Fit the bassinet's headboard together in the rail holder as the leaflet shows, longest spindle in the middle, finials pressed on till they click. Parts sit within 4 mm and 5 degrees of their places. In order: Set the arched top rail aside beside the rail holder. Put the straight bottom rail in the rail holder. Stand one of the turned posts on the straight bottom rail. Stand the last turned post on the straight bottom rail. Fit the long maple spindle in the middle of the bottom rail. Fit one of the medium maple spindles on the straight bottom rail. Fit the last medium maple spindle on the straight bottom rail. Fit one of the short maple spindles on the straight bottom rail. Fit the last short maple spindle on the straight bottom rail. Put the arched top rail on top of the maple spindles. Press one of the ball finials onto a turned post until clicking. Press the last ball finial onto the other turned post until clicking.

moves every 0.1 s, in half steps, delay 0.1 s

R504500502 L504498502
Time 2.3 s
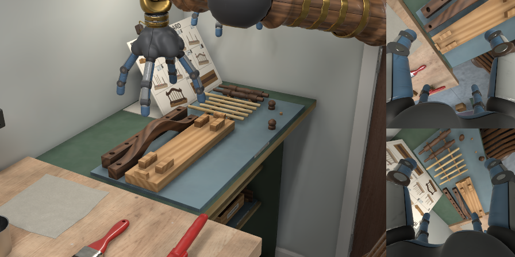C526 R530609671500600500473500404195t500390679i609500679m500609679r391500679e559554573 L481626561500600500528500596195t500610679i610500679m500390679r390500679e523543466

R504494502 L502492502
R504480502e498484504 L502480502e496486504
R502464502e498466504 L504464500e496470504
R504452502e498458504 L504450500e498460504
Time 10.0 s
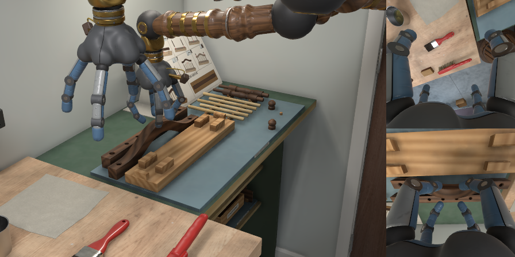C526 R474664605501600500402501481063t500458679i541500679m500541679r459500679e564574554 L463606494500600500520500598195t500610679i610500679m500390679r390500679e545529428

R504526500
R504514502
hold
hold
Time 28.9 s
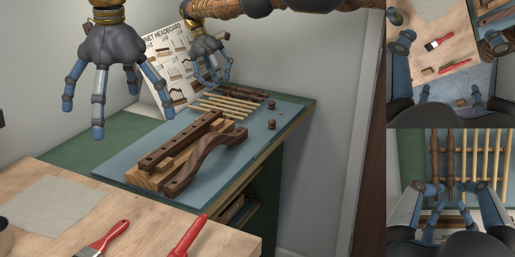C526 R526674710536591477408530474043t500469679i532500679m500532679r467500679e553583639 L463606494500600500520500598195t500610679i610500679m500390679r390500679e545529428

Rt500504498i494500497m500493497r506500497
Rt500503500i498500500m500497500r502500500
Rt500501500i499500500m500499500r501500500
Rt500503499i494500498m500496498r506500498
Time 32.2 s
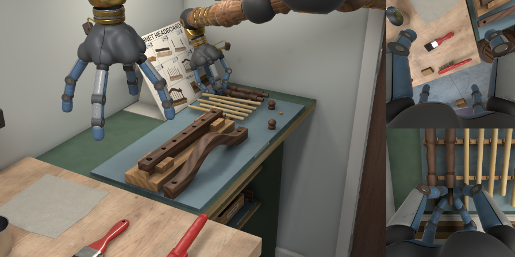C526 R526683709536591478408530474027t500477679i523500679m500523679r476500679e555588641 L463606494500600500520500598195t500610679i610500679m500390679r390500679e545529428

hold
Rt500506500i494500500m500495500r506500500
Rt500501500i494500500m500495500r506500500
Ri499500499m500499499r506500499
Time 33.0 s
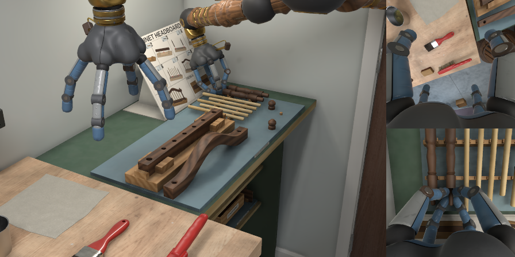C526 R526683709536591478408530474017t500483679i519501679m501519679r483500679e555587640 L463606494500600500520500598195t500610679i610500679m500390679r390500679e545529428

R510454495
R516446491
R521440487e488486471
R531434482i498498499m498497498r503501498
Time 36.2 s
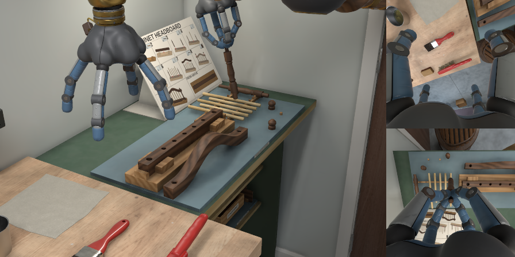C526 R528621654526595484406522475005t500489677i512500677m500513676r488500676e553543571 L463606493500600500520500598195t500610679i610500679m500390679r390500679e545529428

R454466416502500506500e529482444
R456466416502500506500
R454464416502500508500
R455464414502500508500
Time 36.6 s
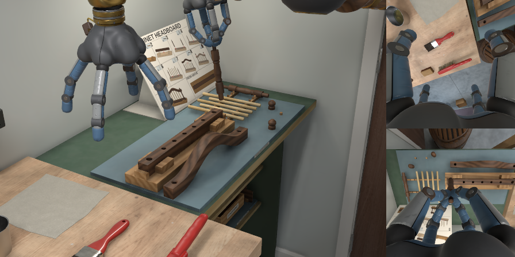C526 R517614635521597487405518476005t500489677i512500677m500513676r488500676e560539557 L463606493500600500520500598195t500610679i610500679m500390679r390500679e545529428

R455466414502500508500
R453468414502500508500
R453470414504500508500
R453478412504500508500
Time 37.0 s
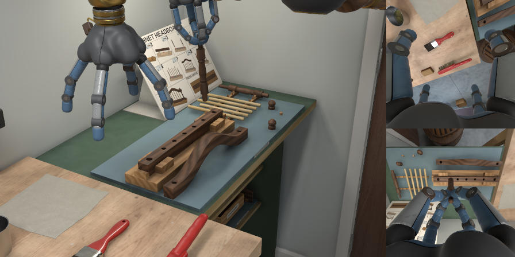C526 R506606616516598490404513477005t500489677i512500677m500513676r488500676e567535547 L463606493500600500520500598195t500610679i610500679m500390679r390500679e545529428

R453488412502500508500
R453500414502500508500
R453512414502500508500
R455524414502500508500
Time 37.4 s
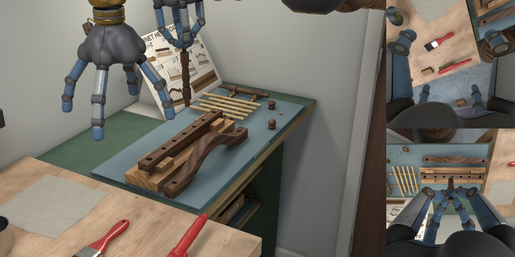C526 R495604596511599494403510477005t500489677i512500677m500513676r488500676e573535540 L463606493500600500520500598195t500610679i610500679m500390679r390500679e545529428

R456532416502500508500
R456538418503500510500
R456542418503500510500
R460540424502500508500
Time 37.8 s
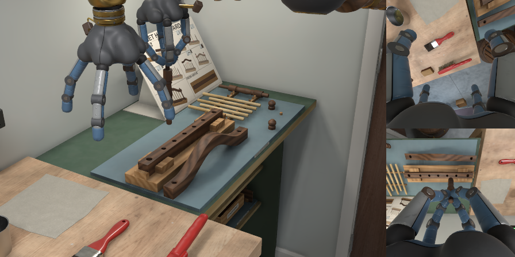C526 R484610577506600497403505477005t500489677i512500677m500513676r488500676e575540536 L463606493500600500520500598195t500610679i610500679m500390679r390500679e545529428

R462538432502500508500
R469532444502500508500
R478526457
R487514475498500504500
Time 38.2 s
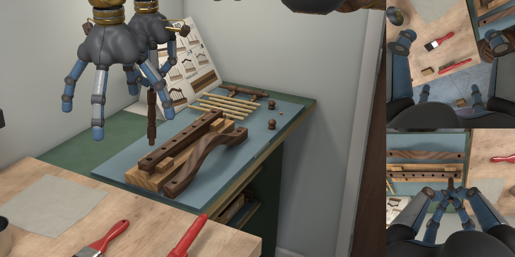C526 R475619561502600500403502477005t500489677i512500677m500513676r488500676e576546535 L463606493500600500520500598195t500610679i610500679m500390679r390500679e545529428

R493506488498500504500
R500502498
R504500502500500502500
hold
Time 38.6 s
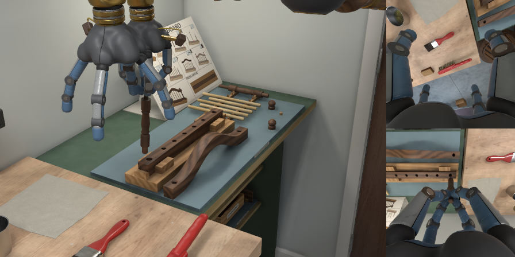C526 R472621557500600500403500477005t500489677i512500677m500513676r488500676e575547536 L463606493500600500520500598195t500610679i610500679m500390679r390500679e545529428

hold
hold
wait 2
R504498504
hold
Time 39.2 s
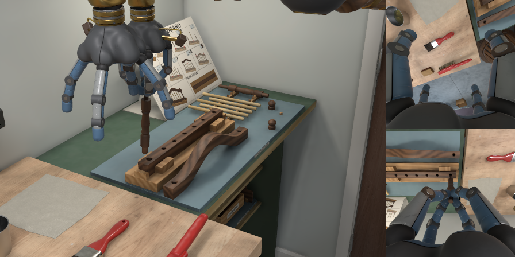C526 R472621557500600500403500477005t500489677i512500677m500513676r488500676e576547535 L463606493500600500520500598195t500610679i610500679m500390679r390500679e545529428

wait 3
R504498502
R506502502
R510506499
R512508497
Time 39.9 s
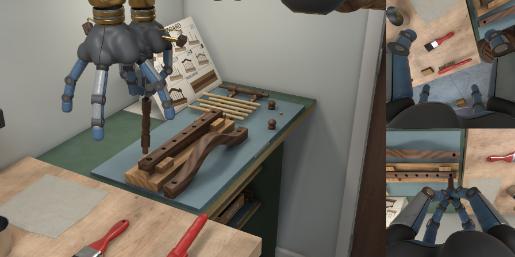C526 R473622557500600500403500477005t500489677i512500677m500513676r488500676e576548535 L463606493500600500520500598195t500610679i610500679m500390679r390500679e545529428

R514506497
R512506497
R510506497
R508504500
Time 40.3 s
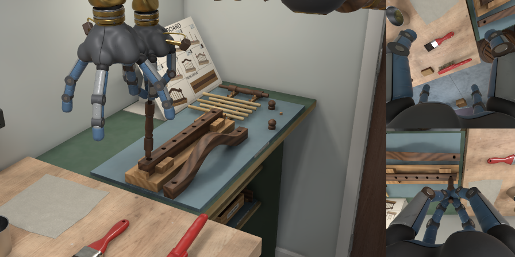C526 R475624556500600500403500477005t500489677i512500677m500513676r488500676e578549533 L463606493500600500520500598195t500610679i610500679m500390679r390500679e545529428

hold
R504502502
R502506502
R500512504
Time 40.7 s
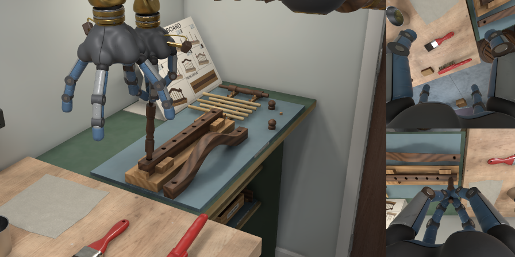C526 R475625556500600500403500477005t500489677i512500677m500513676r488500676e578549533 L463606493500600500520500598195t500610679i610500679m500390679r390500679e545529428

R498514504
R494518508
R489520513
R487518513
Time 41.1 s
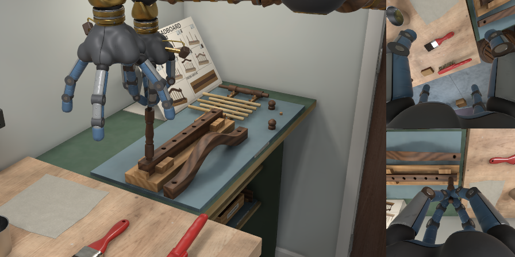C526 R474629557500600500403500477005t500489677i512500677m500513676r488500676e577551534 L463606493500600500520500598195t500610679i610500679m500390679r390500679e545529428

R491516511
R496508508
hold
hold
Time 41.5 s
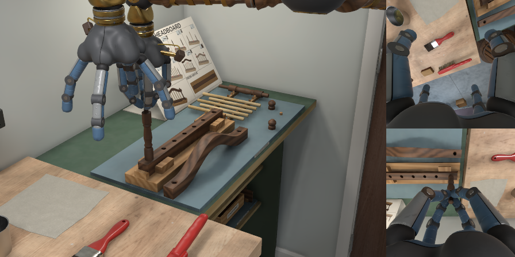C526 R471631559500600500403500477005t500489676i512500676m500513676r488500676e574553537 L463606493500600500520500598195t500610679i610500679m500390679r390500679e545529428

hold
Rt500516490i475499483m500476484r525501483
Rt500505497i491500495m500491495r509500495
Rt500499500i501500500m500501500r499500500
Rt500499500i501500500m500501500r499500500
Rt500498500i501500500m500501500r499500500
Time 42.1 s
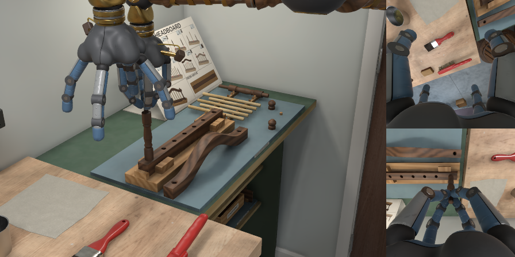C526 R471631559500600500403500477007t500488677i513500677m500515677r487500677e574553537 L463606493500600500520500598195t500610679i610500679m500390679r390500679e545529429

Rt500498499i501500499m500502499r498500499
Rt500493500i505500500m500506500r494500500
Rt500492501i508500501m500509501r492500501
Rt500493502m500506502
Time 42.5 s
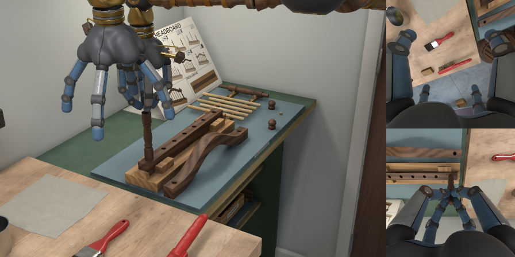C526 R471632559500600500403500477014t500484676i516500676m500517676r484500676e574553537 L463606493500600500520500598195t500610679i610500679m500390679r390500679e545529428

Ri505500502r496500502
Rt500498501
R502492502
R502484502
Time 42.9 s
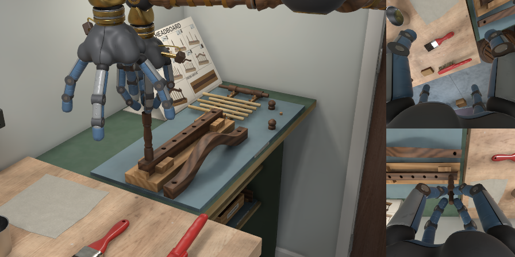C526 R471632559500600500403500477027t500477678i523500679m500524678r477500679e574553537 L463606493500600500520500598195t500610679i610500679m500390679r390500679e545529428

R504468502
R504452502
R506436506
R507428514
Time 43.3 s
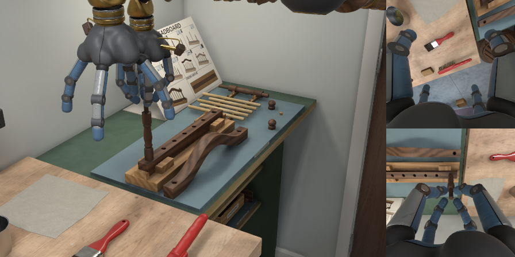C526 R471626559500600500403500477027t500477679i523500679m500524678r477500679e575550536 L463606493500600500520500598195t500610679i610500679m500390679r390500679e545529428

R514434529500500498500
R518446543498500496500
R523470563498500494500
R528490579498500494500
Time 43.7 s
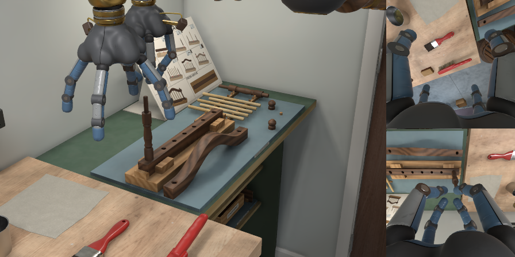C526 R474612564501600499403500477027t500477679i523500679m500524678r477500679e575542537 L463606493500600500520500598195t500610679i610500679m500390679r390500679e545529428

R535512588496500494500
R537526594496500494500
R539534598498500492500
R539534598498500492500e468528536
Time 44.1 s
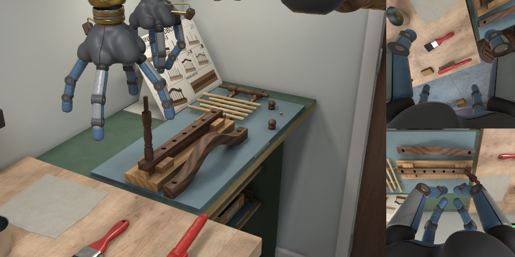C526 R480614582504600496403503477027t500477679i523500679m500524678r477500679e572541540 L463606493500600500520500598195t500610679i610500679m500390679r390500679e545529428

R537534598498500492500e470526538
R537534598498500494500e464522544
R537532598496500494500
R539532596496500492500
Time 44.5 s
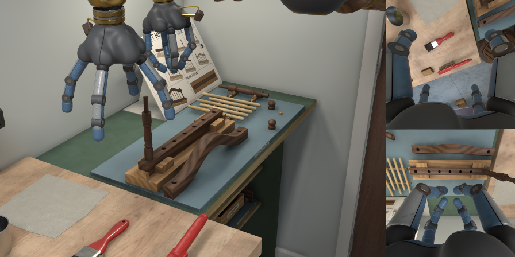C526 R488622603510599494403508477027t500477679i523500679m500524678r477500679e567545546 L463606493500600500520500598195t500610679i610500679m500390679r390500679e545529428

R539534596498500492500
R537534598498500494500
R537534598498500494500
R537534596498500494500
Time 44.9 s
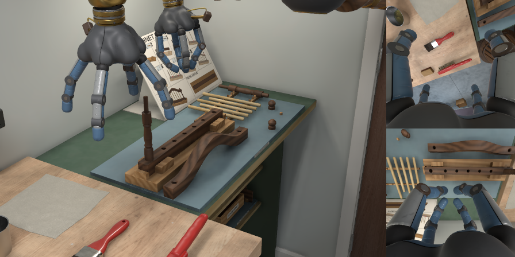C526 R496629624514599491404512476027t500477679i523500679m500524678r477500679e560549557 L463606493500600500520500598195t500610679i610500679m500390679r390500679e545529428

R537534596496500494500
R539534598496500494500
R539534598498500492500
R537534596498500494500
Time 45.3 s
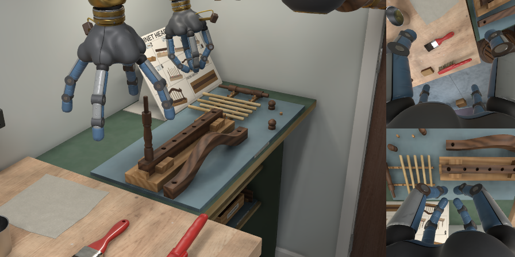C526 R504637645519597487404516476027t500477679i523500679m500524678r477500679e553553571 L463606493500600500520500598195t500610679i610500679m500390679r390500679e545528428

R537534596498500494500
R537534598498500494500
R537534596498500494500
R537534596498500494500
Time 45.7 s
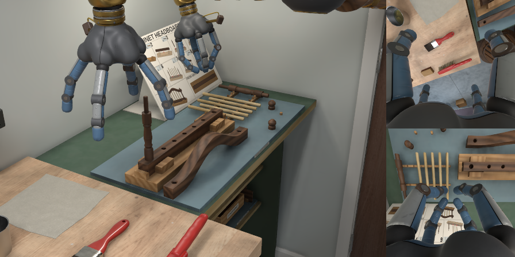C526 R512645666525596485405520475027t500477679i523500679m500524678r477500679e548559589 L463606493500600500520500598195t500610679i610500679m500390679r390500679e545529428

R539536596496500494500
R537534598496500496500
R539534598498500496500
R539534596498500494500
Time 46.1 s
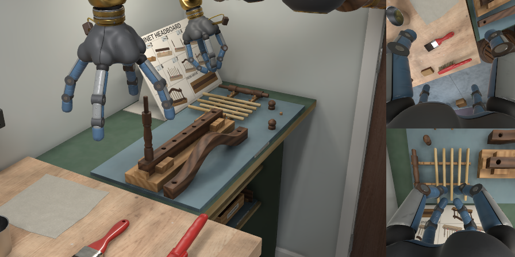C526 R519653687529594482406524474027t500477679i523500679m500524678r477500679e546565609 L463606493500600500520500598195t500610679i610500679m500390679r390500679e545529428

R537538594498500494500
R535540592498500496500
R532544580498500496500
R530548569
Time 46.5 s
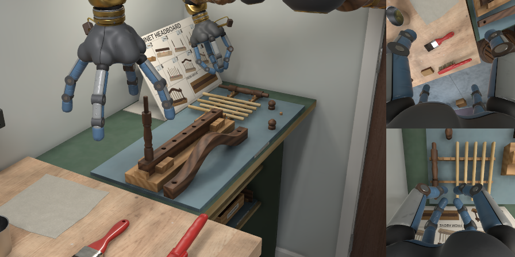C526 R527661707534592479408528474027t500477679i523500679m500524678r477500679e549571631 L463606493500600500520500598195t500610679i610500679m500390679r390500679e545529428

R521546549500500500500
R514540531500502500500
R507528516500500500500
R504518506
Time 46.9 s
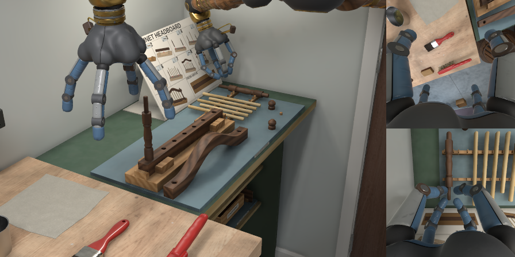C526 R531671719536591478408530474027t500477679i523500679m500524678r477500679e554577646 L463606494500600500520500598195t500610679i610500679m500390679r390500679e545529428

hold
hold
hold
R504498500
